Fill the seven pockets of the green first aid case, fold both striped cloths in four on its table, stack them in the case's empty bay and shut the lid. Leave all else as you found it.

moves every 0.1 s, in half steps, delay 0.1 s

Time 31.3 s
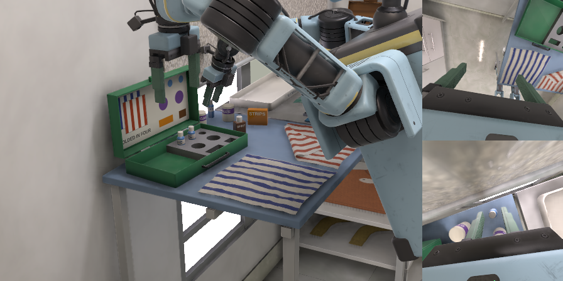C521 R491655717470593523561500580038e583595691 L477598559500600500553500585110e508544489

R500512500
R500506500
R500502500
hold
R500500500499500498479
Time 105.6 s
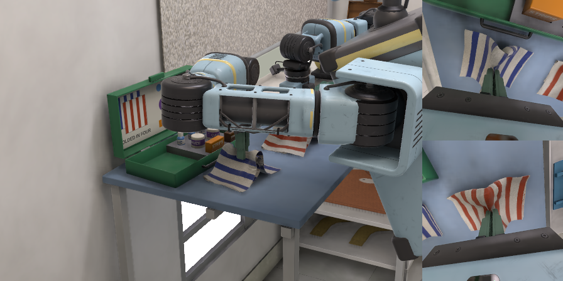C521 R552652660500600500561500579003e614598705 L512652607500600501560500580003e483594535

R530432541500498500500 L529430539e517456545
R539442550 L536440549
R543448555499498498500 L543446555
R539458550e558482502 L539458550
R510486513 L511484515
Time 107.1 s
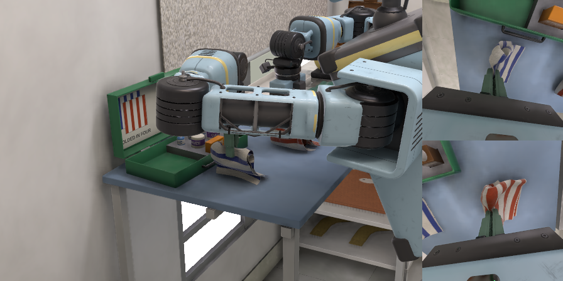C521 R544651649501600500560500580003e602596702 L504651596500600500560500580003e482592524

R472548464 L471548463
R476540467 L473540466
R478532468 L477534469
R480526472 L481526474
R483518477 L483518477
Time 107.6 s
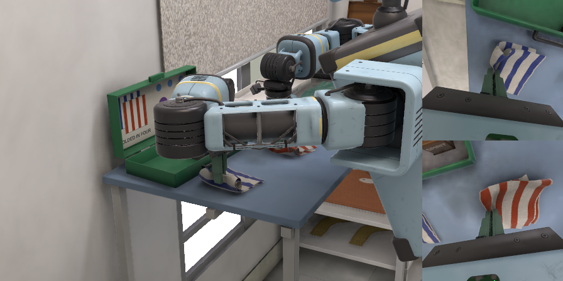C521 R537662639501600500560500580003e591602696 L497662587500600500560500580003e481598512

R490510487 L490510487
R496504497
L500500500
hold
hold
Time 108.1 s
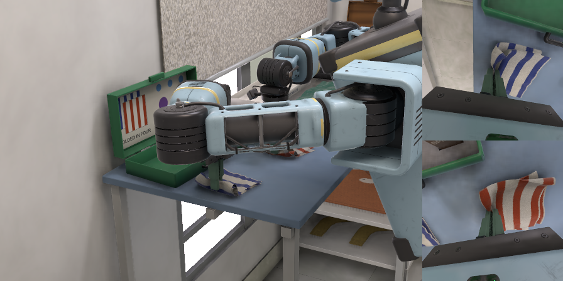C521 R535664637501600500560500580003e587604694 L495664584500600500560500580003e482600509

R500500500500500500532 L500500500500500500532
hold
hold
hold
hold
hold
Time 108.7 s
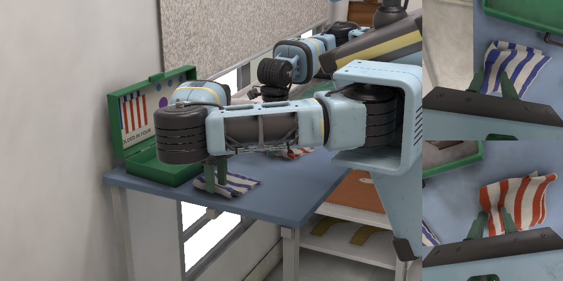C521 R535664637501600500560500580035e587604694 L495664584500600500560500580035e482600509

R500490500 L500494500
R500474500 L500484500e500484500
R502450504 L500470500500500500511
R508426507 L500460500
R521420521e527452516 L499460498
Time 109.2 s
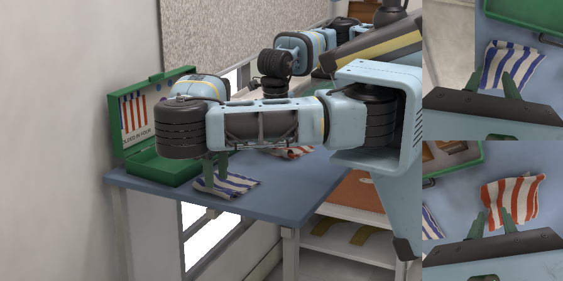C521 R535656638500600500560500580035e588601694 L495659584500600500560500580046e482597509

R541430540 L500470500
R555444556500500500540 L500482500
R565458564500500500540
R567462568500500500540 L500498500
R567464568500500500540
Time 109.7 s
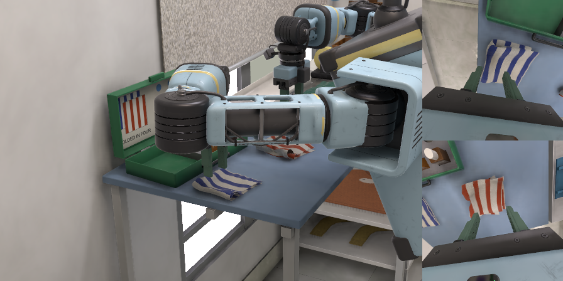C521 R549639651500600500560500580066e604592702 L495653584500600500560500580046e482594508

R567462568499498498536
R567464568e596490512
R566466566502500499500e596488506
R562468562
R550472550
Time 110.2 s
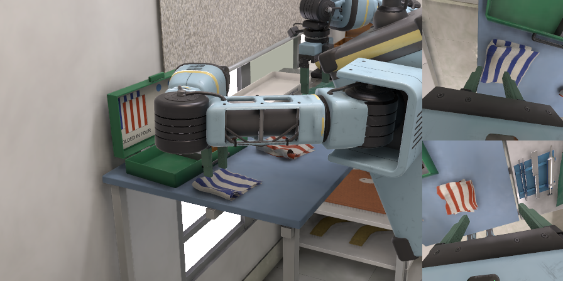C521 R567629670499600500560500580109e631590707 L495653584500600500560500580046e482594508

R534480535
R520490519
R508496507
R501500502
hold
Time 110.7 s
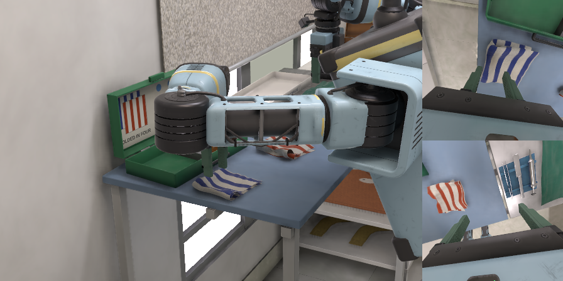C521 R574626677500600500560500580109e643590707 L495653584500600500560500580046e482594508

hold
L500510500501502502500
L500526500
L499538498500502500500
L499542498500502500500
L498542501500502500500
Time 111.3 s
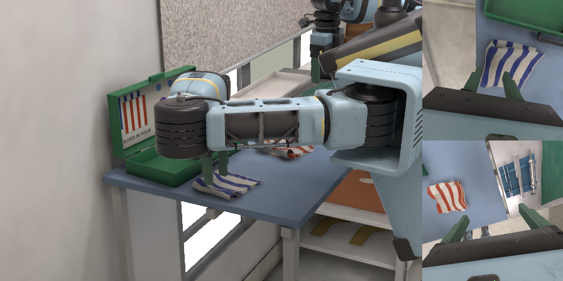C521 R574626677500600500560500580109e643590707 L495659584500600500561500579046e482596508

L498542501
L500534500
L500520500
L501514497
R498500501 L501512497
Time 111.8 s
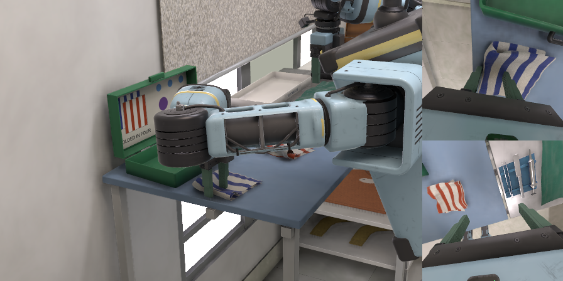C521 R574626677500600500560500580109e643590707 L495666584500600501562499579046e482601509

L502508499498500501489
L503508501
L504508503498500501478
L503506501
L503506501498500501490
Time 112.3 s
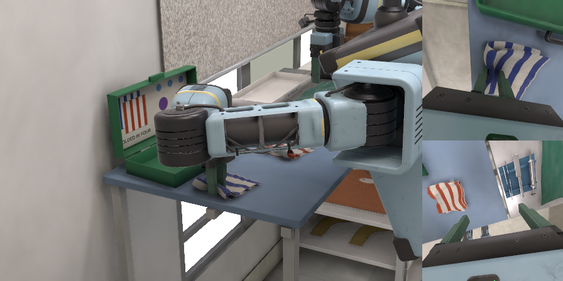C521 R574626677500600500560500580109e643590707 L496666585500600501562499579023e482601509

L503508501498500501490
L503508501498500501493
L504506503497500499493
L504506503497500499495
L501508502500500500495
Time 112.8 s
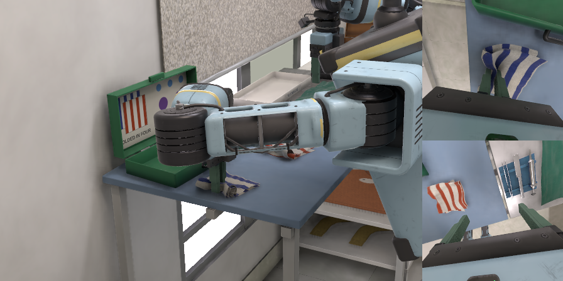C521 R574626677500600500560500580109e643590707 L496666586500600500562500579007e482601510

hold
hold
L504490503
L505468506
L507436510
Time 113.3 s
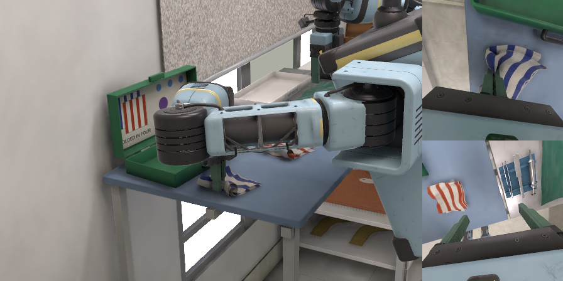C521 R574626677500600500560500580109e643590707 L497664586500600500562500579003e482601511

L510414511
L511402515e501450517
L512400516e503446521
L508402523e505450529
L503406534e506452537
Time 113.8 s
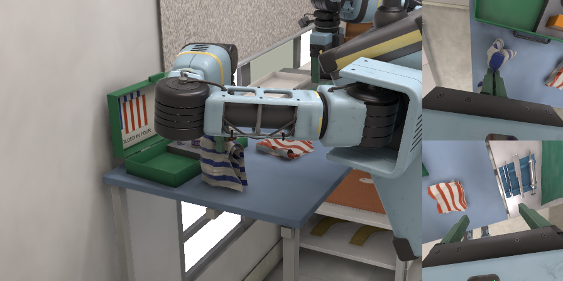C521 R574626677500600500560500580109e643590707 L499640590499600501562500579003e482590514

L494418554e508458556
L483434572e511466570
L475456584499498498500e514476582
L471466593e519480588
L467476595500498500500e525484592
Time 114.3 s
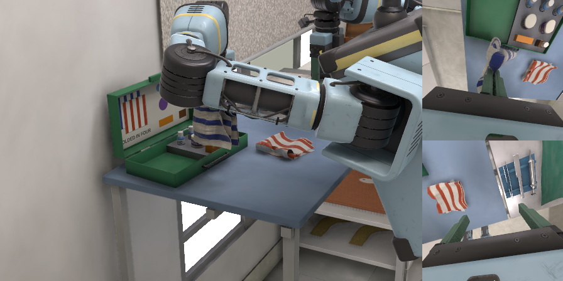C521 R574626677500600500560500580109e643590707 L495621609501600500561500579003e484579531

L464482592501496502500
L458496584
L452516571
L447540551
L449558533
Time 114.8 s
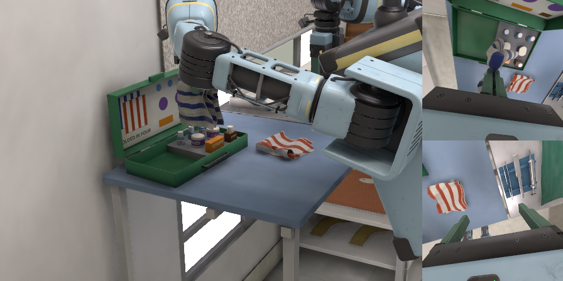C521 R574626677500600500560500580109e643590707 L484620631500600500560500580003e492578554

L463570515
L477574502e492536502
L481570487500500500500e486530484
L478562473
L471552463
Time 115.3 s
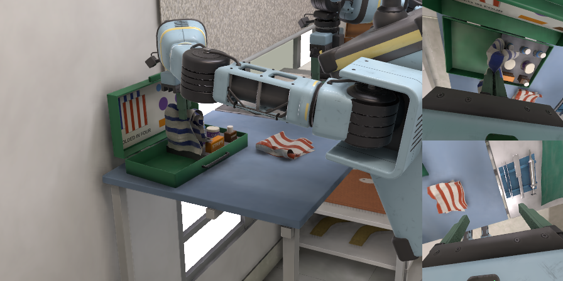C521 R574626677500600500560500580109e643590707 L476638632500600500560500580003e492587558

L466544456
L469542457
L471542463
L475544465
L476544467
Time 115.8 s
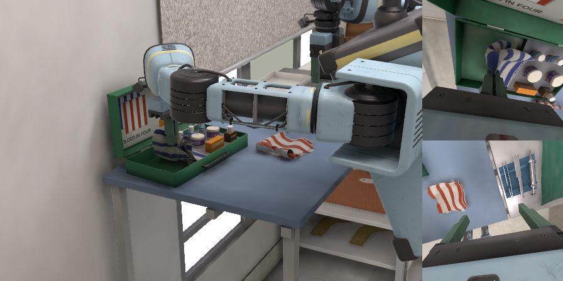C521 R574626677500600500560500580109e643590707 L468651621500600500560500580003e486594547

L477544469e492514473
L478538473
L483532477
L487526482
L493512490
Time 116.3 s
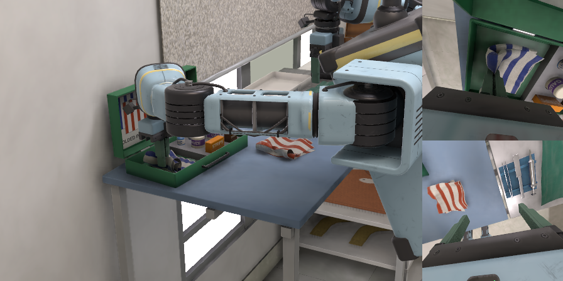C521 R574626677500600500560500580109e643590707 L462662613501600500560500580003e484599540

hold
hold
L500500500500500500519
hold
hold
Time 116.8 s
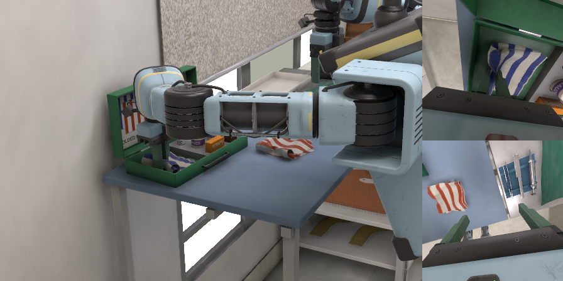C521 R574626677500600500560500580109e643590707 L462662613501600500560500580020e484600539

hold
L500498500
L501484502
L501464502
L503438501
L511424504
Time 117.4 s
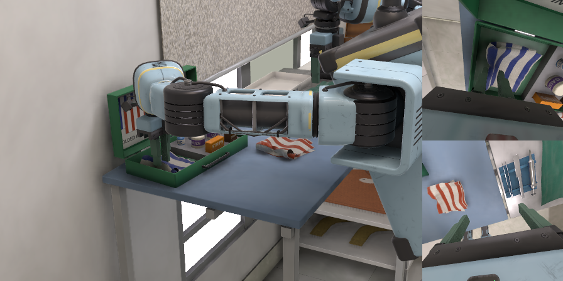C521 R574626677500600500560500580109e643590707 L462657613501600500560500580022e484598539

L542436514e503462505
L574458525498500501524
L591480530
L599496533
L601504532
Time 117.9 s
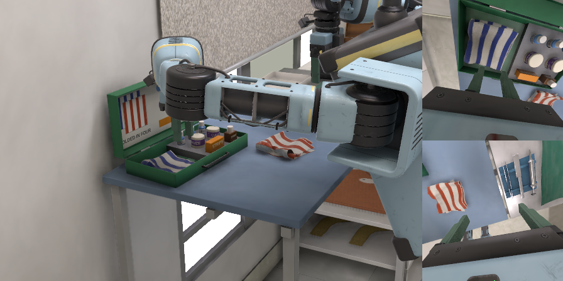C521 R574626677500600500560500580109e643590707 L478645619500600499560501580043e485591541

L599504533e512498536
L599504533e516492539
L602504534
L601504532
L599506533
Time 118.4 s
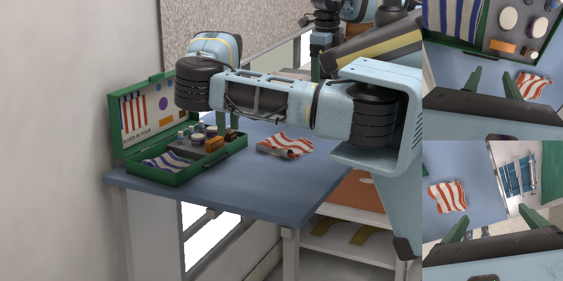C521 R574626677500600500560500580109e643590707 L507646628499600499560501580046e489590552

L598504534
L597506532e534494553
L583516525
L562526520
L536532512
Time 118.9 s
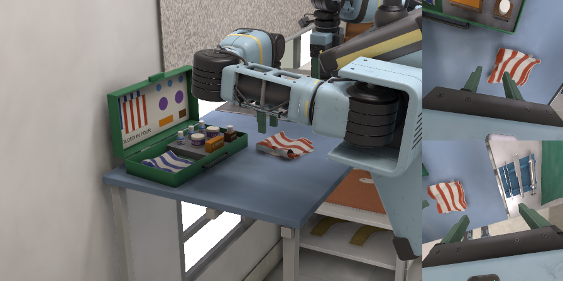C521 R574626677500600500560500580109e643590707 L531649636499600499560501580046e497590566

L514528507
L503518501
hold
L500500500
hold
hold
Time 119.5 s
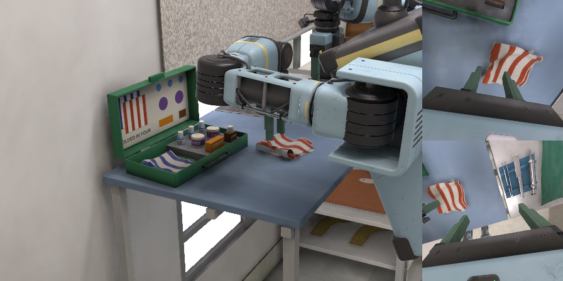C521 R574626677500600500560500580109e643590707 L535654638500600499560501580046e499593569

hold
L500508500500502500500
L501526502502504499500
L502538504502506499500
L504540505500508500500
L504540505500506500500
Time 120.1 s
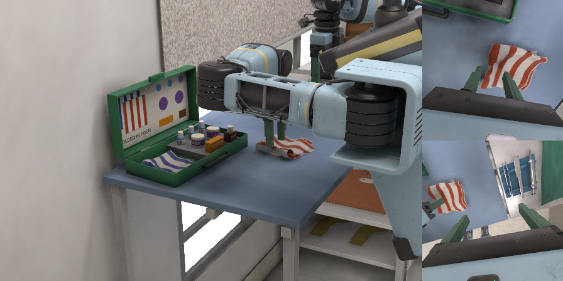C521 R574626677500600500560500580109e643590707 L535660638500600500563500578046e499596570

L501542502
L498532501
L500520500
L499514498
L499512498
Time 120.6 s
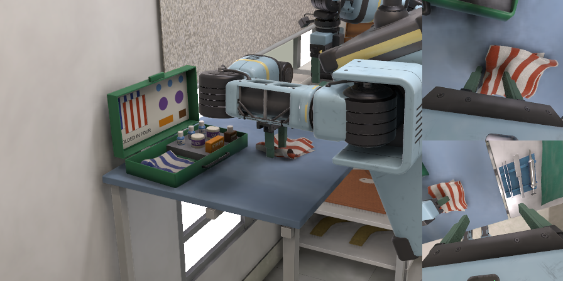C521 R574625677500600500560500580109e643590707 L535666639500600501564499577046e500601570

L500508500498500501489
L501508502
L501508502498500501484
L501506502
L501506502496500502490
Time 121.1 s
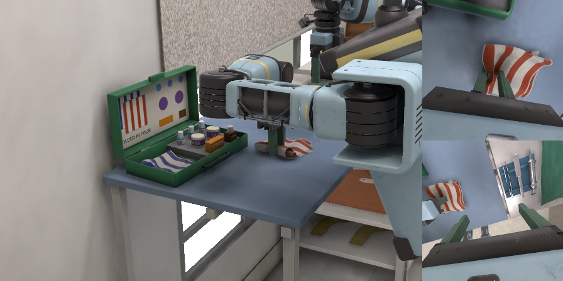C521 R574626677500600500560500580109e643590707 L536666640501600502564498577023e500602571

L504508503498500501490
L504508503498500501493
L504506503498500501493
hold
hold
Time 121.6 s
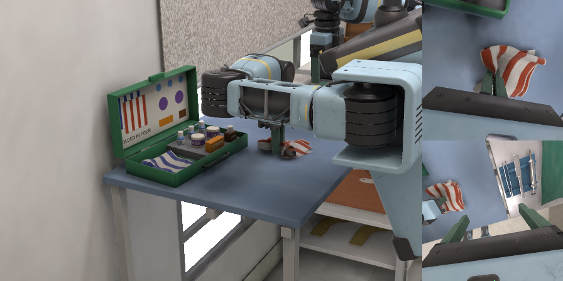C521 R574626677500600500560500580109e643590707 L537666640500600501564499577004e501602572

hold
hold
L504488503
L505466506
L508436512
L510414513
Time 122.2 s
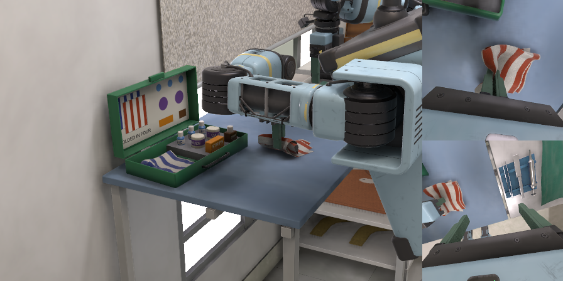C521 R574626677500600500560500580109e643590707 L538661641500600500564500577004e502600573

L510402513
L509400514e517442512
L499398512
L485402505
L454422491
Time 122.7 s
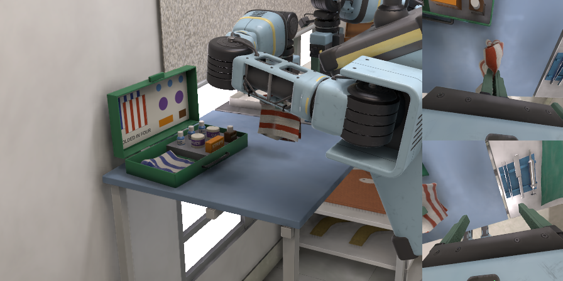C521 R574626677500600500560500580109e643589707 L539634645500600500564500577004e505586575

L424442480500498500500
L409462472500496500500
L404476470500496500500e465490453
Re500502500 L402482469498496501500e469490453
L403482468498496501500e473496455
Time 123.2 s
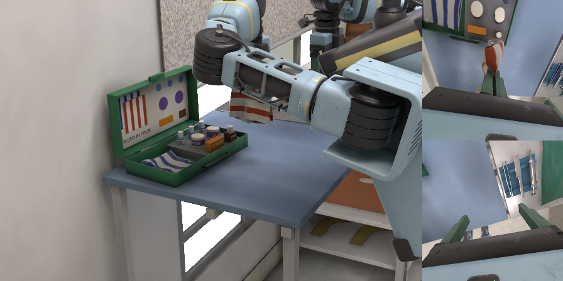C521 R574626677500600500560500580109e643590707 L517622638501600500562500578004e498580565

L402478469e476494458
L402492469498496501500e479502465
L405494481e488500479
L413506494501498502500e495502494
L424528511
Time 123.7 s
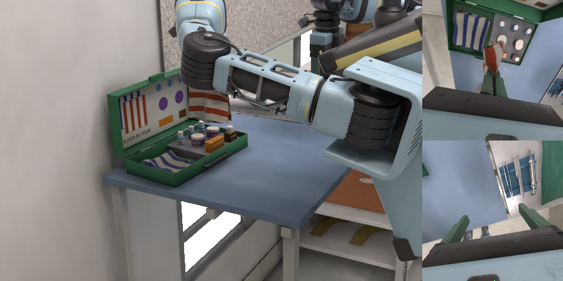C521 R574626677500600500560500580109e643590707 L490618631500600500560500580004e493579556

L438548523
L456564519
L471570505
L475564485
L474554468
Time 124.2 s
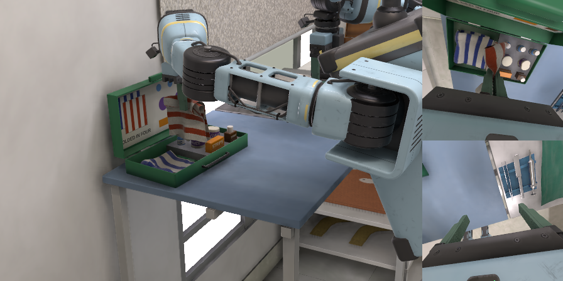C521 R574626677500600500560500580109e643590707 L476633633500600500560500580004e493586559

L472546458
L469542457e479514459
L471542461
L472546464
L476548467
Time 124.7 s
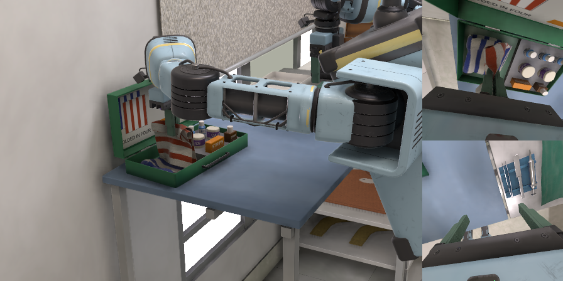C521 R574626677500600500560500580109e643590707 L468646622500600500560500580004e487593548

L478546471
L478546473
L482542475
L485534478
L488524484
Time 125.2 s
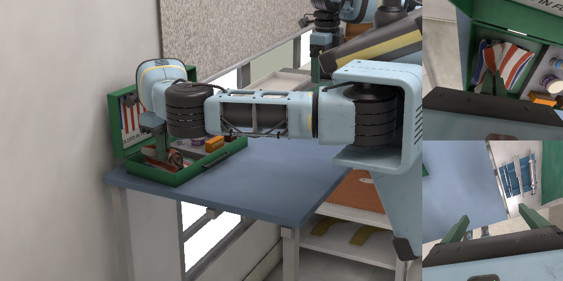C521 R574626677500600500560500580109e643590707 L463658615500600500560500580004e484600541

L493514490
hold
hold
hold
L501498502500500500518
hold
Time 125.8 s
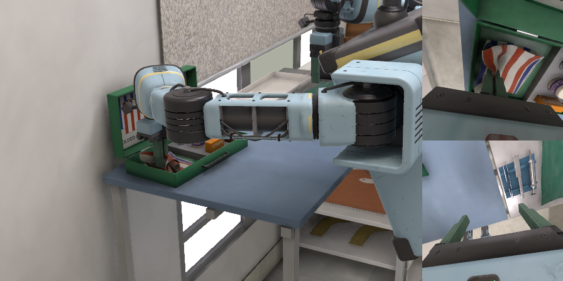C521 R574626677500600500560500580109e643590707 L461660613500600500560500580004e484602539

L500500500
hold
L500492500
L500476500
L501454502
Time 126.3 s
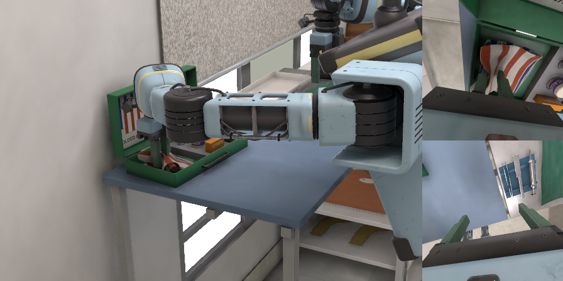C521 R574626677500600500560500580109e643590707 L461659613500600500560500580022e484601539

L502432504e501460506
L506418513502500504500
L509410524508500512500
L514414535512500516540
L517414545516500519540
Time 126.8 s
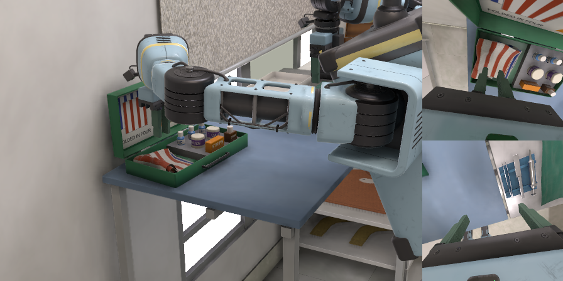C521 R574626677500600500560500580109e643590707 L463638617494600504560501580022e484592540

L518416549516498521540e510454513
L519416551516498521540e514450516
L521418550516500521527
L519416551516500521500
L513424551516500521500
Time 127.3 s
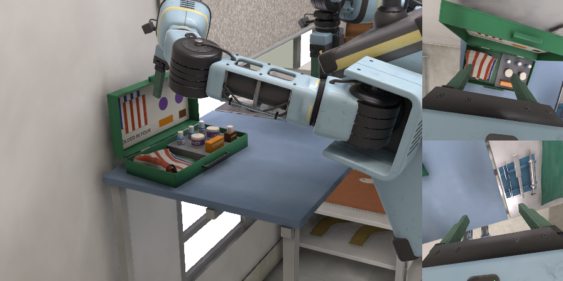C521 R574626677500600500560500580109e643590707 L468615630474595519559500581084e487579544

L500436553516500521500
L481462553511500515500
L462492551505500506500
L458512542
L466514527
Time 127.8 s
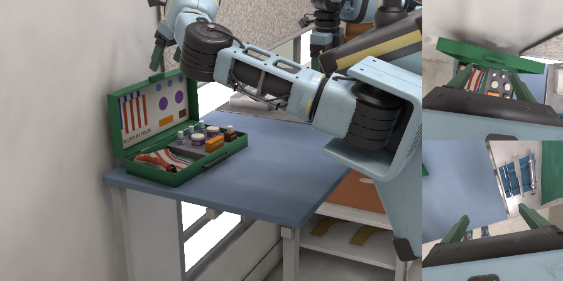C521 R574626677500600500560500580109e643590707 L464604645462588528559500581084e493574554

L480510514
L494504505
hold
L500500500
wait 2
L495510504e503500505
